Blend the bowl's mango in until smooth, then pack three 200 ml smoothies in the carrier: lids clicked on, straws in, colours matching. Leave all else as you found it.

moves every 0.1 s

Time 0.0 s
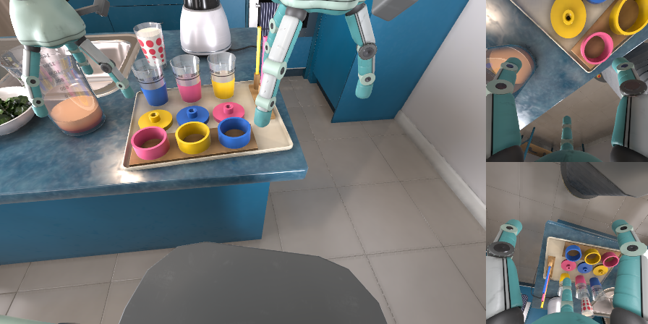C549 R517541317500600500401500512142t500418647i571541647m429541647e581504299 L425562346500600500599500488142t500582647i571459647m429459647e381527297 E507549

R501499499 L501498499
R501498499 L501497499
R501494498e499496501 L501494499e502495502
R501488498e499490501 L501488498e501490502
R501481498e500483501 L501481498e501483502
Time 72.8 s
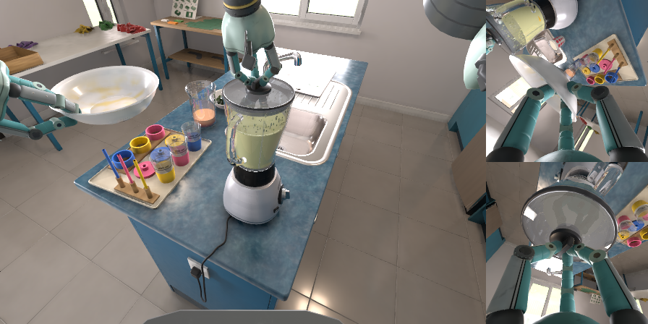C543 R506554370518593533413499550005t500483645i504505646m494505645e551502306 L425555334541569560461572443000t500507646i504494645m495494646e360555260 E500543

Rt500498500i501501500m498501500 Lt497462466
Rt500498499i502501499m497501499 Lt497462466
Rt500496500i503501499m496502500 Lt497462466
Rt500488501i518508499m486507501 Lt497462466
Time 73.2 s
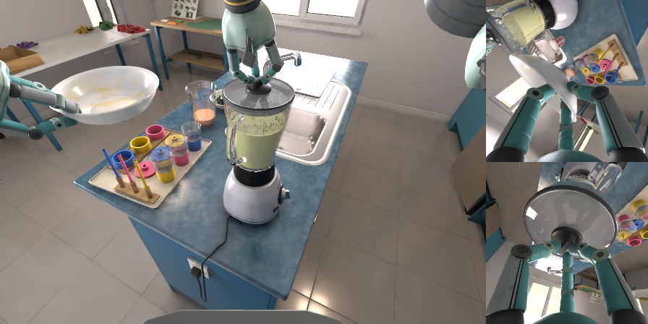C543 R506553370518593533413499550012t500480645i507508646m491507645e551502306 L425555334541569560461572443000t500507646i504494645m495494646e360555261 E500543

Rt500490501i522508499 Lt497462466
Rt500495501i520507500m489506501 Lt497462466
Ri507502501m494503501 Lt497462466
R501499498i504501502 Lt497462466
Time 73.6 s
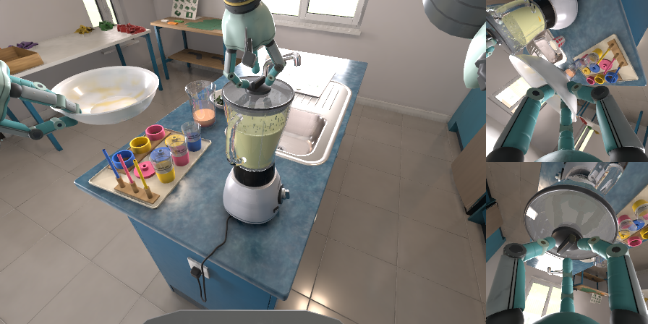C543 R506553370518593533413499550039t500471646i523514644m478514646e551502306 L425555335541569560461572443000t500507646i504494645m495494646e360555261 E500543

R500494496i504501503 Lt497462466
R498487494m499500500 Lt497462466
R496473489 Lt497462466i469529462
R494460484i501500501 Lt497462466
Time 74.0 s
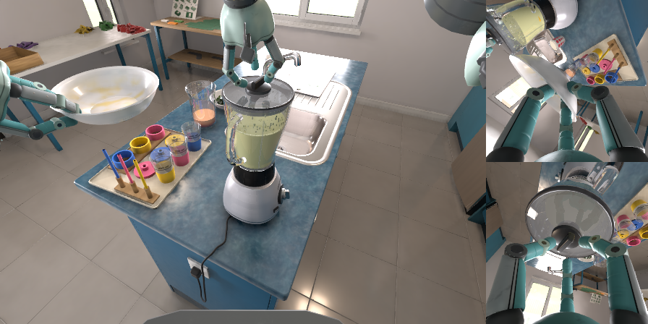C543 R505551370518593533413499550041t500472646i526515647m476514647e550500305 L425555335541569560461572443000t500507646i504494645m495494646e360555261 E500543

R494451480i498499500 Lt497462466
R500450478499501502500 Lt497462466m538528452
R521461477497503507500e518480484 Lt497462466
R546476477495506512500e549484486 Lt497462466
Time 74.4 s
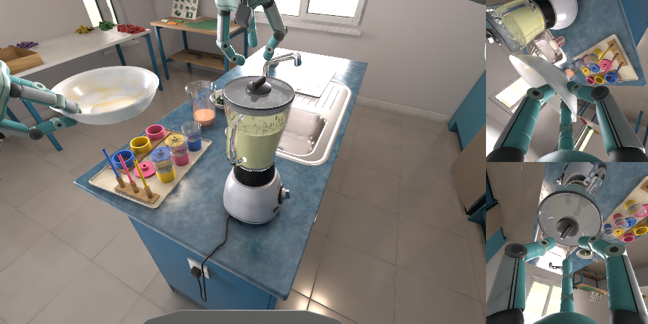C543 R504536364517593532414498550040t500472646i525514647m476514647e549494300 L425555335541569560461572443000t500507646i504494645m495494646e360555261 E500543

R570491477493509516500 Lt497462466
R585502477492511520500 Lt497462466
R591509478491512521500 Lt497462466
R588514478491512523500 Lt497462466
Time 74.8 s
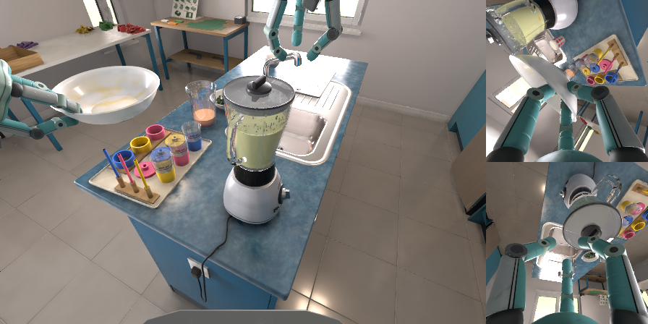C543 R526535358502597524420487559040t500472646i525514647m476514647e575492295 L425555335541569560460572443000t500507646i504494645m495494646e360555261 E500543

R579523480490513524500 Lt497462466
R568533483489514525500 Lt497462466i469528462m537528452
R554546488488515527500 Lt497462466
R543558494487516529500 Lt497462466
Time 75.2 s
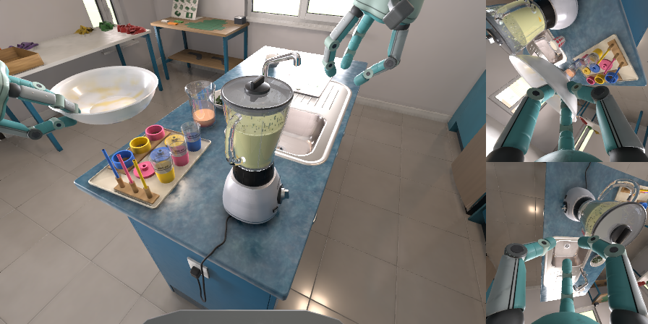C543 R547544353479597515435475572040t500472646i525514647m476514647e602503290 L425555335541569560461572443000t500507646i504494645m495495646e359555261 E500543

R530572499487517531500e558566494 Lt497462466
R521582502486518533500e551572495 Lt497462466
R514589504486518534500e544577495 Lt497462466
R510592504486519534500e537578494 Lt497462466
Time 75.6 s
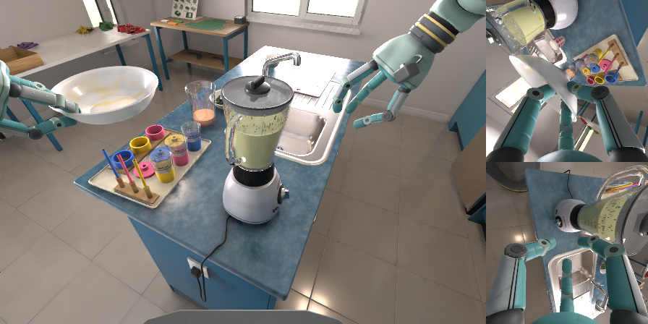C543 R554567353450586507459469586040t500472646i525514647m476514647e619524288 L425555335541569560461572443000t500507646i504494645m495495646e359555261 E500543

R508594505486519535500e530580493 Lt497462466
R507592504487519534500e523577492 Lt497462466
R506582504488517530500e515572494 Lt497462466
R506571503490515526500e509572493 Lt497462466
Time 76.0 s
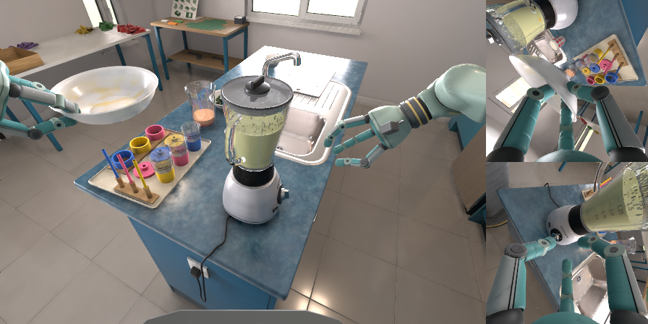C543 R555594355424565508487473595040t500472646i525514647m476514647e628547286 L425555335541569560460572443000t500507646i504494645m495495646e359555261 E500543

R504562503491513522500e503575494 Lt497462466e502503505
R504558502492512521500e499579491 Lt497462466i469528463
R504557502492512520500e494582488 Lt497462466
R504558501491512521500e488584486 Lt497462466
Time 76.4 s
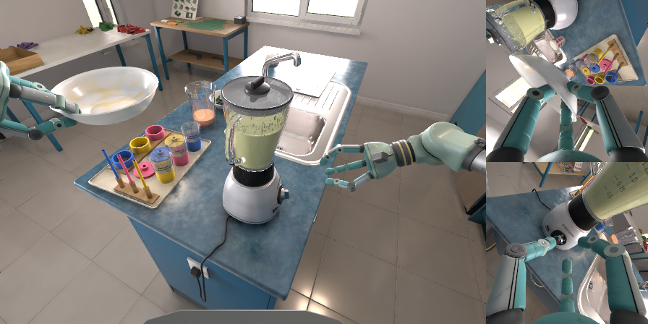C543 R555612357413547513504481598040t500472646i525514647m476514647e629570283 L425555335541569560460572443000t500507646i504494645m495494646e359556261 E500543

R502559501491512521500e480586486 Lt497462466
R499563502491512522500e470588486 Lt497462466
R493561504491512521500e461585488 Lt497462466
R484552505493510517500e458572493 Lt497462466
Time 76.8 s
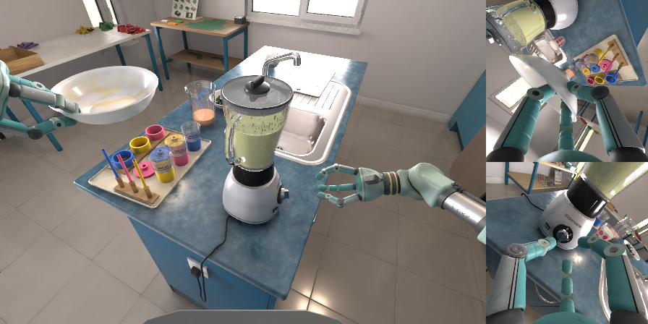C543 R555630358406529520519493598040t500472646i525514647m476514647e622595279 L425555335541569560460572443000t500507646i504494645m495494646e359556261 E500543

R474537506495507512500e459556498 Lt497462466
R466523508e462541503 Lt497462466
R463514508e465532507 Lt497462466
R464509508e468525508 Lt497462466
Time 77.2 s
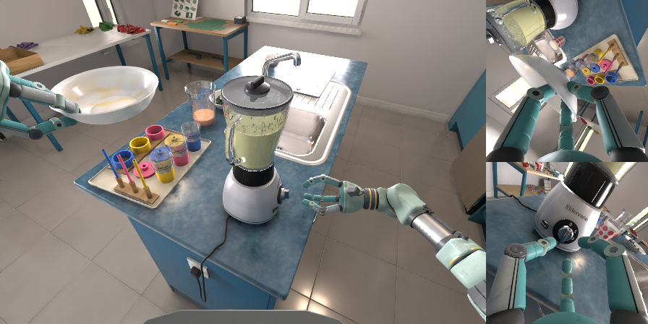C543 R546640361405520524525500597040t500472646i525514647m476514647e611611278 L425555335541569560460572443000t500507646i504494645m495494646e359556261 E500543

R469506507500501500500e471520508 Lt497462466
R475504506e476515507 Lt497462466
R481502504e481511506 Lt497462466
R487501503 Lt497462466
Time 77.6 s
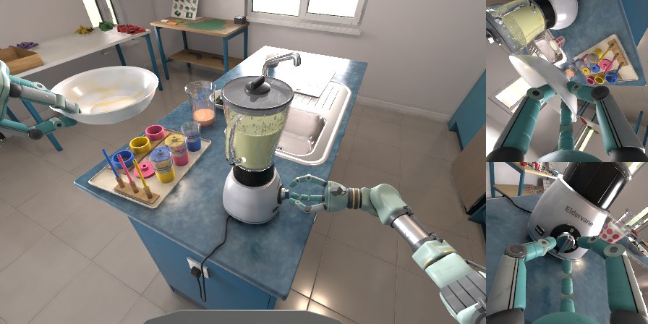C543 R538642363405520525526500597040t500472646i525514647m476514647e603616280 L425555335541569560461572443000t500507646i504494645m495494646e359556261 E500543

R492500501 Lt497462466
R496499500 Lt497462466
Lt497462466
Lt497462466
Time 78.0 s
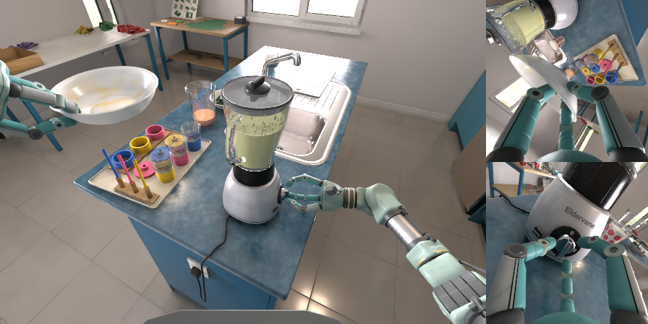C543 R535642364405520525526500597040t500472646i525514647m476514647e602617280 L425555335541569560461572443000t500507646i504494645m495494646e359556261 E500543

Lt497462466
Lt497462466
Lt497462466
Lt497462466m537529452
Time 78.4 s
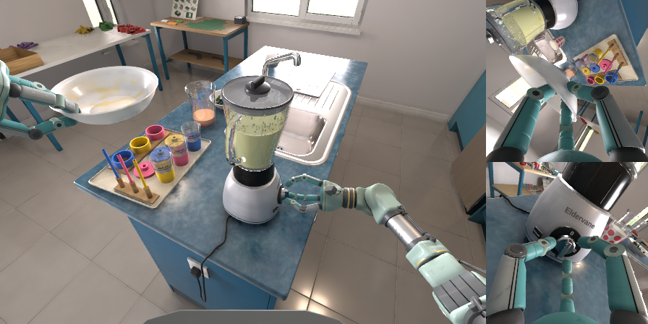C543 R535642364405520525526500597040t500472646i525514647m476514647e602617280 L425555335541569560461572443000t500507646i504494645m495494646e359556261 E500543

Lt497462466i470528464
R500498499 Lt497462466
R499498499 Lt497462466
Lt497462466
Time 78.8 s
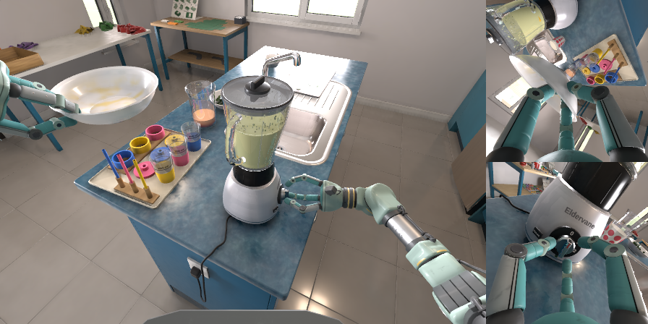C543 R535642364405520525526500597040t500472646i525514647m476514647e602617280 L425555335541569560461572443000t500507646i504494645m495495646e359556261 E500543

Lt497462466
Lt497462466
Lt497462466
Lt497462466
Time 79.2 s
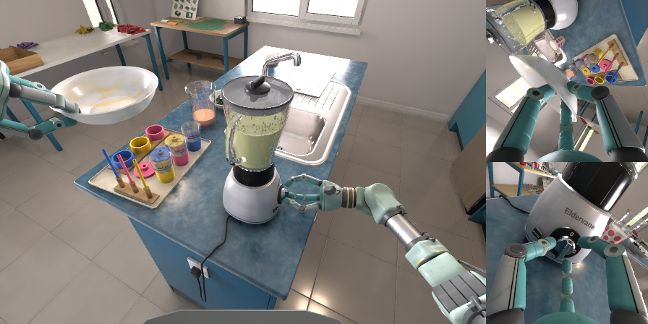C543 R535642364405520525526500597040t500472646i525514647m476514647e601617280 L425555335541569560461572443000t500507646i504494645m495495646e359556261 E500543

Rt500502500i497498500m502499500 Lt497462466
Rt500505500i495497500m504497500 Lt497462466
Ri495497500 Lt497462466
Rt500505500i494497499m504497500 Lt497462466
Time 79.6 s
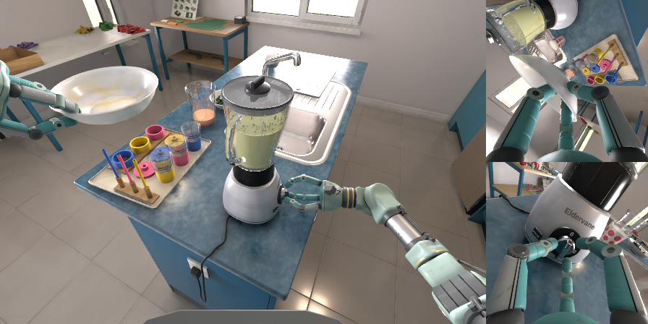C543 R535642364405520525526500597032t500476646i521512647m479512647e601617280 L425555335541569560461572443000t500507646i504494645m495495646e359556261 E500543

Rt500505500i494497499m505498500 Lt497462466
Rt500505500i495497500m505498500 Lt497462466
Rt500505500i496498500m505498500 Lt497462466
Rt500505500i496498500m505497500 Lt497462466
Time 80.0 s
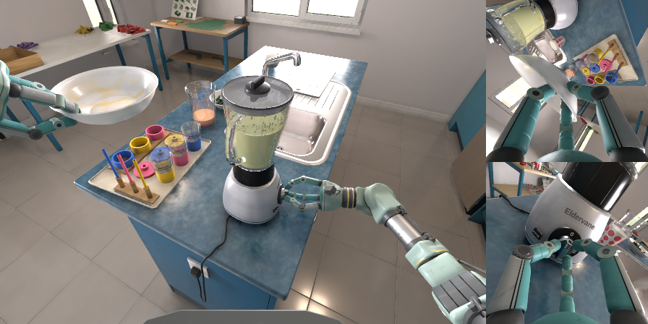C543 R535642364405520525526500597021t500481647i515509647m484510647e601617280 L425555335541569560461572443000t500507646i504494645m495495646e359556261 E500543

Rt500505500i495497500m504497500 Lt497462466
Rt500500499i495497500m500499500 Lt497462466
Rt500500499i495497499 Lt497462466
Ri494496499m500500499 Lt497462465
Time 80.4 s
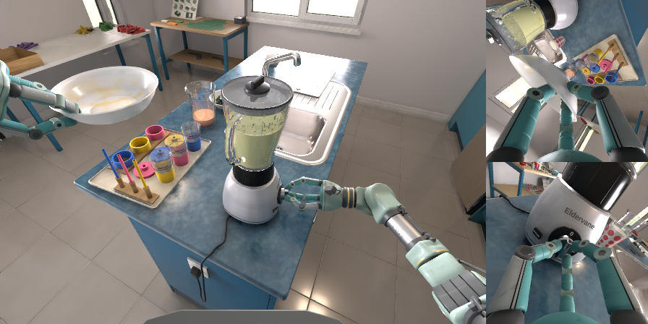C543 R535642364405520525526500597017t500482647i512507648m485508647e601617280 L425555335541569560460572443000t500507646i504494645m495495646e359556261 E500543

Rt500508497i492495495m510495495 Lt497462466
Ri492495495m510495496 Lt497462466
Rt500508498 Lt497462466
R499500498496500501500 Lt497462466
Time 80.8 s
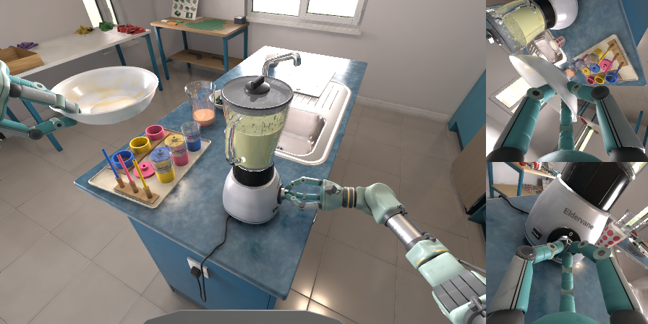C543 R535642364405520525526500597009t500485646i510507647m491506645e601617280 L425555335541569560460572443000t500507646i504494645m495495646e359556261 E500543

R499500498491502502500t500505498i492494495 Lt497462466
R499500498480504505500t500506497i490493494m504496497 Lt497462466
R499501498469506508500t500507497i489493494m504495497e500498502 Lt497462466
R499501497459508511500i488493493m507494495 Lt497462466i470527465
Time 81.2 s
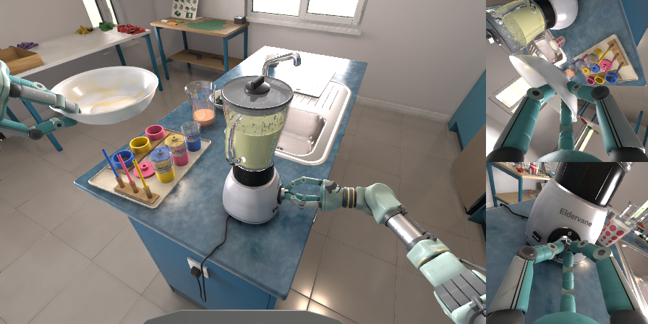C543 R535642364405520525529516594009t500486646i511506647m493507645e602616280 L425555335541569560460572443000t500507646i504494645m495495646e359556261 E500543

R499501497452510513500t500508496i487493492m507493495e498500502 Lt497462466
R499501496448510514500t500509496i486492492m508493495e498500502 Lt497462466
R499501496446511514500t500510495i485491490m508492494e496502501 Lt497462466m536529452
R499501495446510515500e498500502 Lt497462466
